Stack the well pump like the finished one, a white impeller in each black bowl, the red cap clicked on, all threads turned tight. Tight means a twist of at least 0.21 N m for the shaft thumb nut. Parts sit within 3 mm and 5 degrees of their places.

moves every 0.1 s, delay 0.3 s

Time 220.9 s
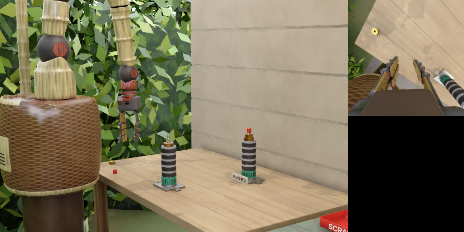C509 R446612793501600499596499471046e426441779

R470519539501494500500
R471522536501494501500
R476525531501496501500
R482526523
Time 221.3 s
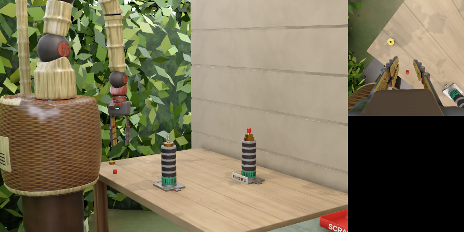C509 R433619811501600499598499480046e420448795

R490522513
R496515504501500500500
R499506499
R500501499
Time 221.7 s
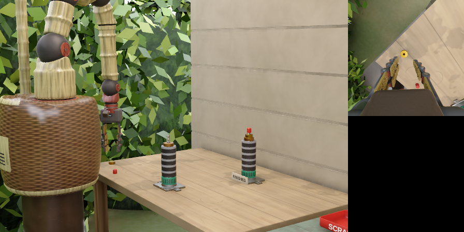C509 R422630825500600499599500486046e414458809

hold
hold
hold
hold
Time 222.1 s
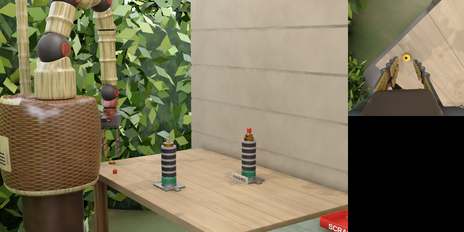C509 R422635826500600500599500486046e414462812

hold
R501498498
hold
hold
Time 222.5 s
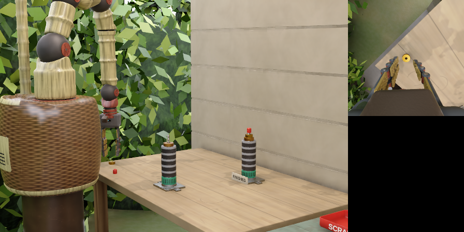C509 R422635826500600500599500486046e414462812

hold
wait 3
R500504500
R500511502
R500517502
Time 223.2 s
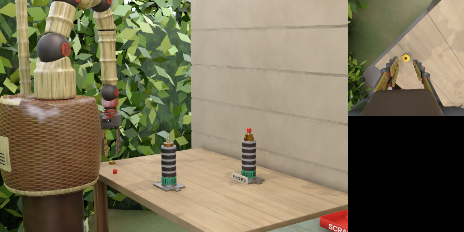C509 R422635826500600500599500486046e414462812

R500518501
R500513500
R499507499
hold
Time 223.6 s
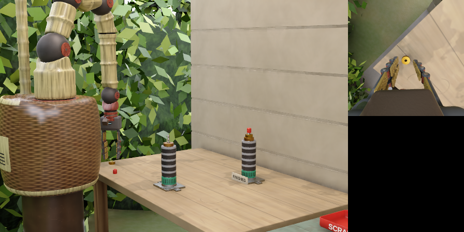C509 R422639827500600500599500486046e415467814

hold
R500498498
R500499498500500500479
R500499499
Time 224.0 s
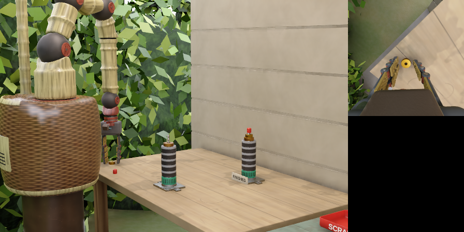C509 R422644828500600500599500486046e416471816

hold
hold
hold
hold
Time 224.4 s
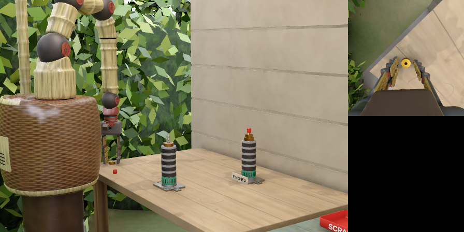C509 R422644827500600500599500486046e416471816

hold
R500498499501500500495
hold
hold
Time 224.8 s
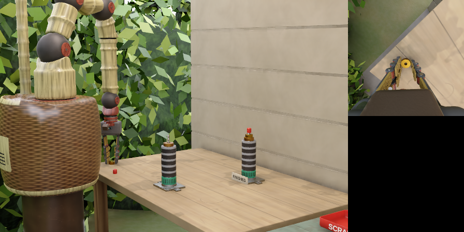C509 R422644827500600500599500486028e416471816

hold
R501491497
R503483494500499500500
R510473485500498500500
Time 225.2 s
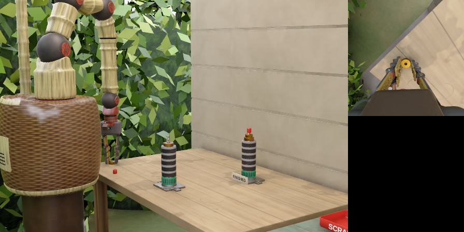C509 R422644828500600500599500486027e416471815

R517467474500496500500
R523467467500494500500
R526472462500493501500
R528476460499493501500
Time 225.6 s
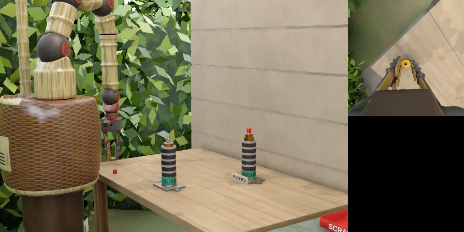C509 R424638825500600500599500488027e417465811

R528477461500492501500
R528477460500492500500
R528477459500492500500
R529478458500492500500
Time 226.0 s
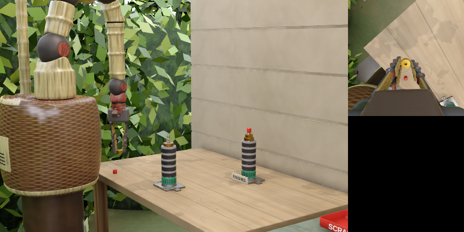C509 R435626810500600500600500497027e425453798

R529478459500492500500
R529478459499492500500
R529478458499492500500
R530478459499492500500
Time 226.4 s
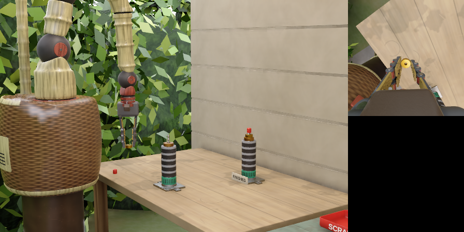C509 R447616793500600501600500509027e431445780

R529478459499492500500
R529478459499492499500
R529477459499492499500
R529477459499492500500
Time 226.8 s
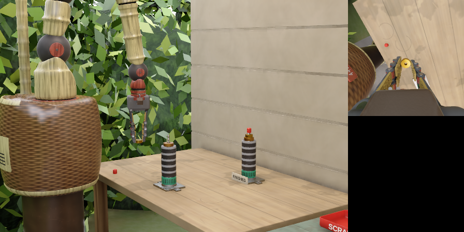C509 R459607775499600501598500521027e434437764

R529477459499492500500
R529478459499492500500
R529478460499492499500
R526480464499494500500
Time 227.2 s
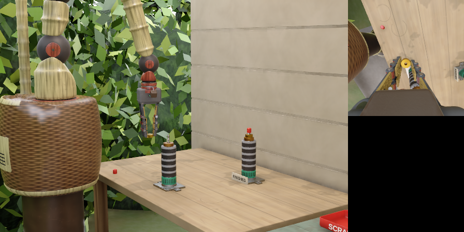C509 R471598758500600501595500532027e433432751

R523482469499496500500
R515487478
R509491487
R503495495
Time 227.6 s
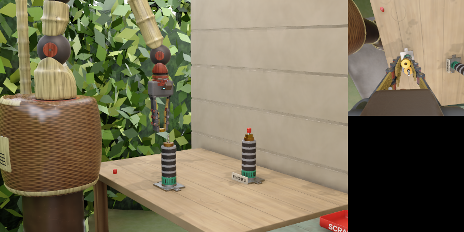C509 R483589741500600501591500542027e433429741

hold
R499498500
hold
hold
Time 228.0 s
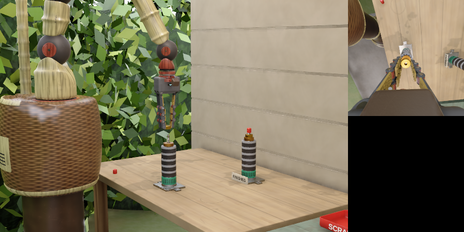C509 R488586734499600501590500544027e433428738

hold
hold
R497498501
R497498502
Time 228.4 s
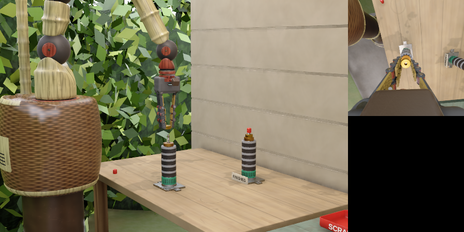C509 R488586734499600500590500544027e433428738

hold
hold
hold
hold
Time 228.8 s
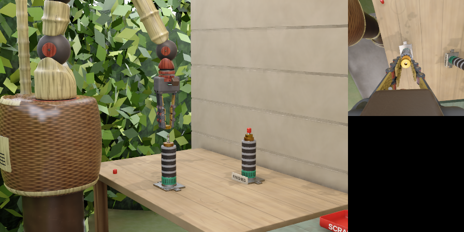C509 R488586735500600500590500544027e433428738

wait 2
R501500496
R503503492
R503507493
R501509496
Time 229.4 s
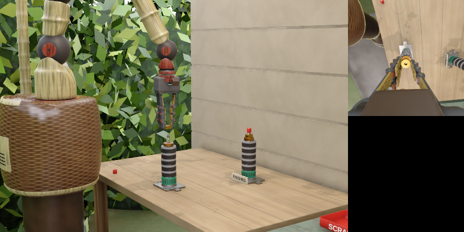C509 R488586734499600500590500544027e433428738

R499509498
R499507500
R498505501
R498503501
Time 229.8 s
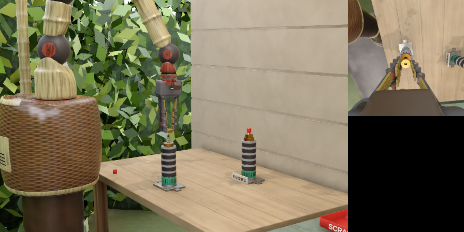C509 R490590732499600500590501544027e436431736

R499501500
hold
hold
hold
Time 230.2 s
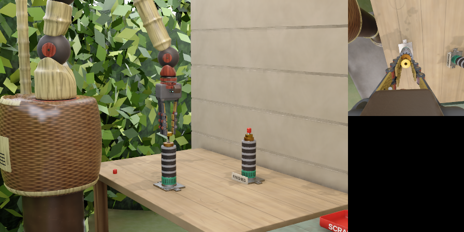C509 R490592732499600500590500544027e438432736

R499505500
R499511500
R499512500
R499509500
R499504500
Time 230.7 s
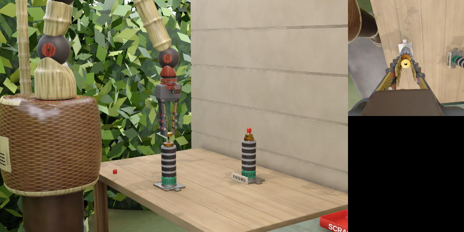C509 R490594732499600500590500544027e439433736

hold
hold
R499498500500521499500
R499498500499542499500
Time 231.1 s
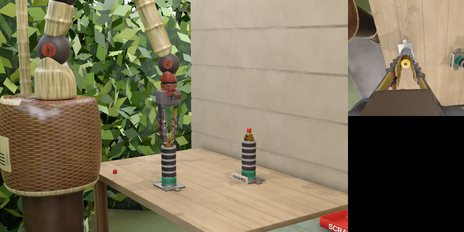C509 R490598732499600500590501544028e442436736

R499498500499551499500
R499498500500552500500
R499498500500552500500
R499498500500552500500
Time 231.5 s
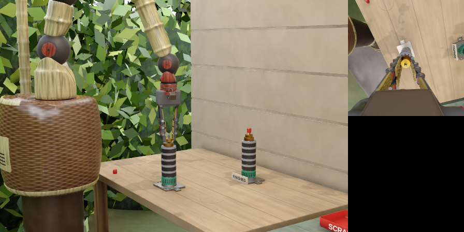C509 R490598732500600500599500515027e442436736

R499498500500552500500
R499498500500552500500
R499498500499552500500
R499498501499552500500
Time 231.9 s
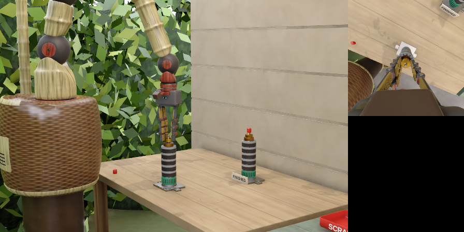C509 R490598732500600500582500442027e442436736

R499498501500552499500
R499498501500552499500
R499498501500552500500
R499499501500552500500
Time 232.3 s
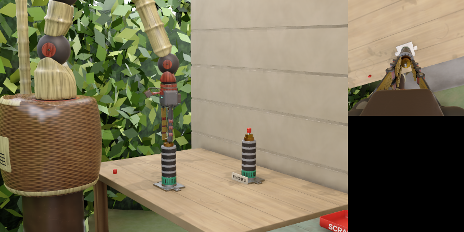C509 R490598731500600500518500402027e442436736

R500499501500552499500
R500499501499552499500
R500499501499552500500
R500499501500552500500
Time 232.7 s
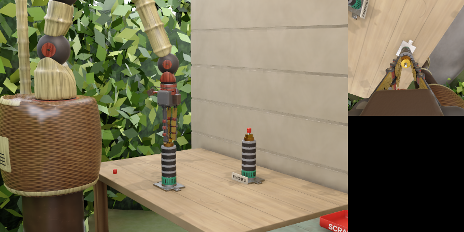C509 R490598731500600500444500417027e442436736

R500498501500552499500
R500498501500552499500
R500498501500552499500
R500499501500552499500
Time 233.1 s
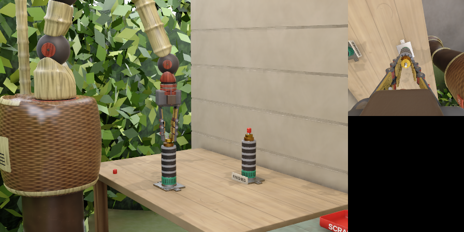C509 R489598731499600500402499479027e442436736

R500499501500552499500
R500499501499552500510
R500499500499552500507
R500499500500549499500
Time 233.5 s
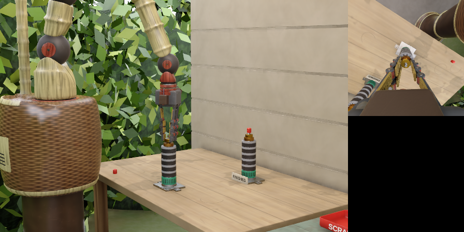C509 R489598731499600500415499553027e442436736

R500499500500531499500
R497498500
hold
hold
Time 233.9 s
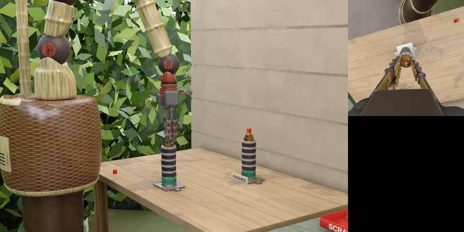C509 R490599732500600500475500597034e442437736

hold
hold
hold
R499499500500497500500
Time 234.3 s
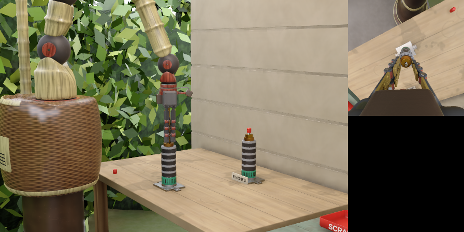C509 R490598732500600500484500599035e442436736

R499498500500478500500
R498498500500456500500
R498498501500446499500
R498499501501445500500
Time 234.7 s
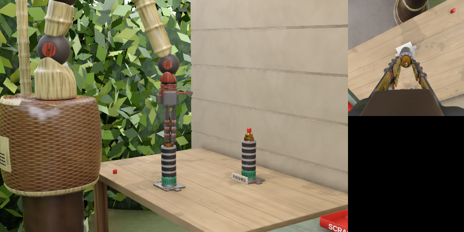C509 R490599732499600500479500598035e442437736

R499498500501445500500
R499498499500445500500
R499498500500444499500
R498499501500444500500
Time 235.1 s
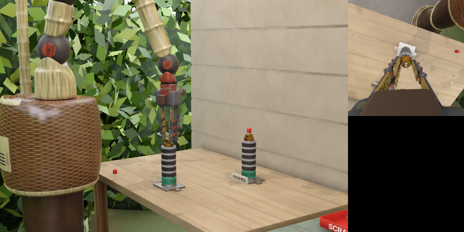C509 R490599732499600500416499554035e442436736

R498498500500445500500
R499498500501445500500
R499498500501445500500
R499499500500445500500
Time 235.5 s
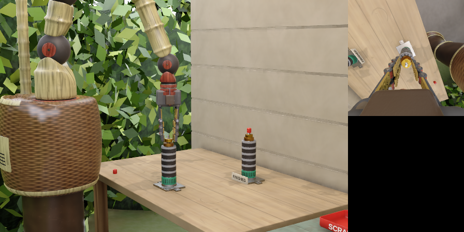C509 R490599732500600499403500475035e442436736

R499499500500444500500
R498498501500444500500
R498498500500445500500
R498498500501445499500
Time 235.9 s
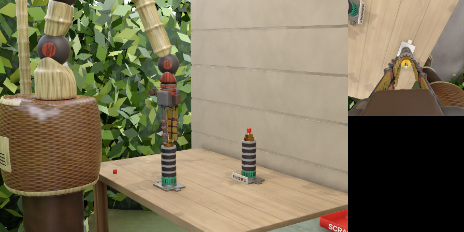C509 R490599731500600500452500412035e442436736

R499499500501445500500
R499499500500445500500
R499498501500444500500
R499498501500444499500
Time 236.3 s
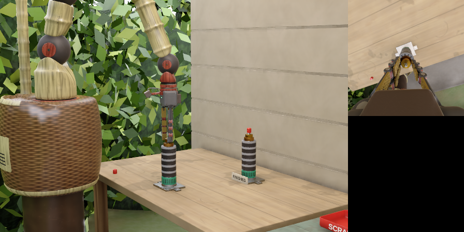C509 R490598732500600500532500405035e442436736

R499498500500445499500
R498498500500445500500
R498498500500445500500
R498499501501444500500
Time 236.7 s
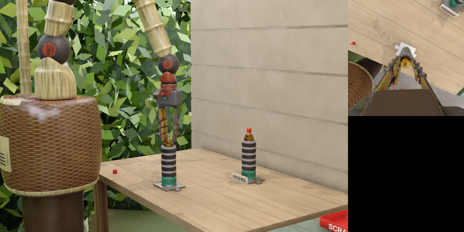C509 R490599732500600500591500459035e442436736

R498499501501444500500
R499498500500445500488
R499498500500445499500
R498498500500448499500
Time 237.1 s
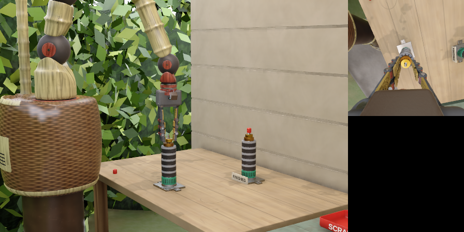C509 R490599732500600501592500539035e442437736

R498498500500467500500
hold
hold
hold
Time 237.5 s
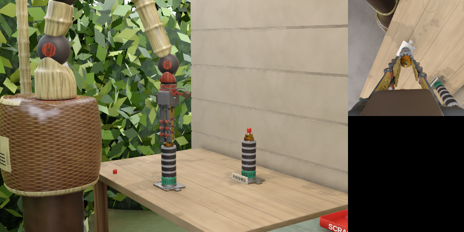C509 R490599731500600500539500592034e442436736

hold
R498499500500500500492
hold
hold
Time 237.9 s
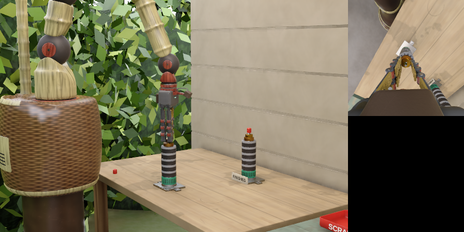C509 R490598732500600500536500593028e442437736

R499499500500523500500
R499499500500546500500
R499499500499554500500
R499499500499555500500
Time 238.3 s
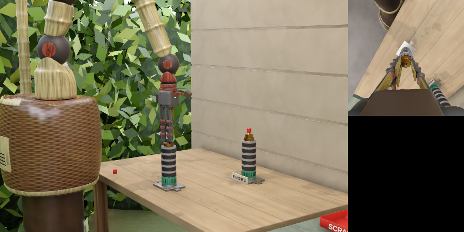C509 R490598732499600500539500592027e442437736

R499499501499555500500
R499499501500555500500
R499499501500556500500
R499499501500556500500
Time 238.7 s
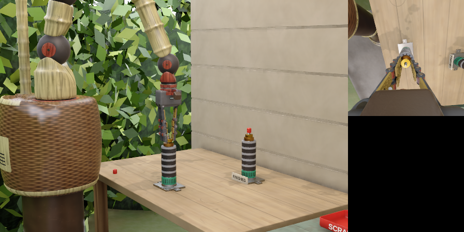C509 R490598731500600500593500536027e442437736

R499499501500555500504
R499499501500555500500
R500499501500556500500
R500499501500556500500
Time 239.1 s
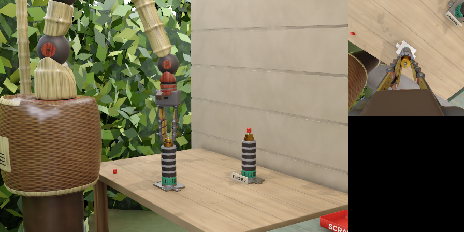C509 R490599731500600500590500456027e442437736

R500499501500555500500
R500499501500555499500
R500499501499556499500
R500499501499556499500
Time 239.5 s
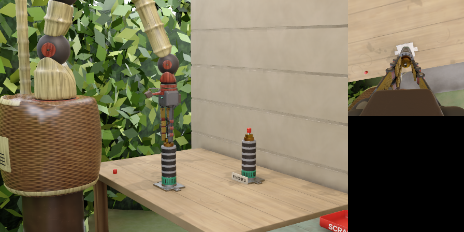C509 R490599731499600500529500404027e442437736

R500499501500555499500
R500499501500555499500
R500499501500555499500
R500499501500556499500
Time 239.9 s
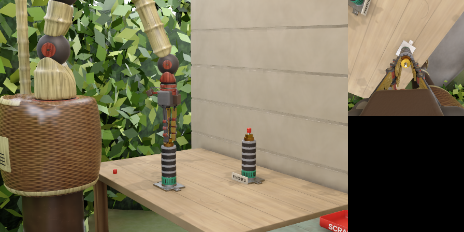C509 R489599731500600499449499414027e442437736

R500499500500556500500
R500499500500555500500
R500499500499555499500
R500499500499556499500
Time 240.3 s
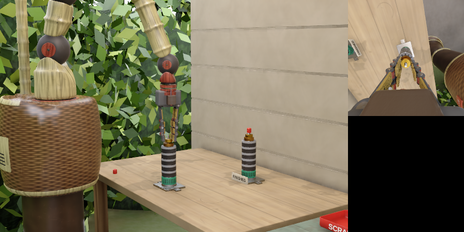C509 R489599731500600500402500478027e442437736

R500499500499556500500
R500499500500555500510
R500499500500555499507
R500499500499552499500
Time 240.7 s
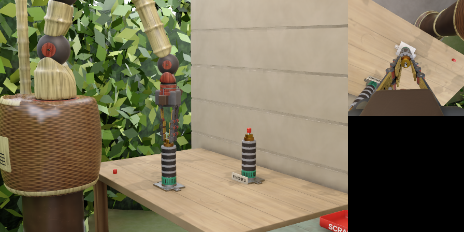C509 R489599732499600500418500557027e442437736

R500499500499533500500
R499499500500512500500
hold
hold
